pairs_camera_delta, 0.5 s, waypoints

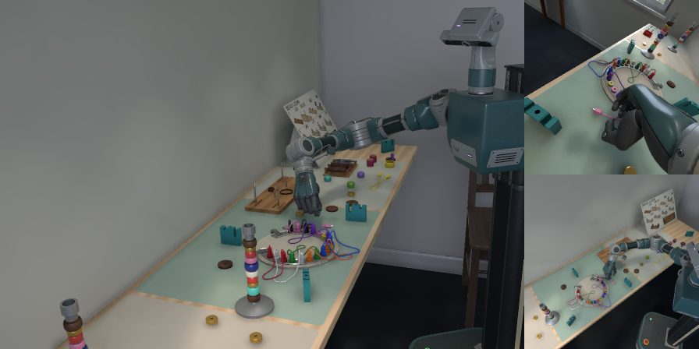R 181 127 1671, 33 91 23, -21 31 -93, 10, tips 18 29 106, 18 65 107, 7 44 74, -10 40 66, -22 39 59. Base. Camera 699, -6 -95 -32

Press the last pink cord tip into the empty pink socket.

position x=+1 y=+5 z=+2 rotation rx=-0.2 ry=+0.6 rz=-0.6 grip=-1 thumb thumb_x=+0 thumb_y=+0 thumb_z=+0 index index_x=+0 index_y=+0 index_z=+0 middle middle_x=+0 middle_y=+0 middle_z=+0 ring ring_x=+0 ring_y=+0 ring_z=+0 little little_x=+0 little_y=+0 little_z=-1 | base forward=+0 left=+0 turn_left=+0.0
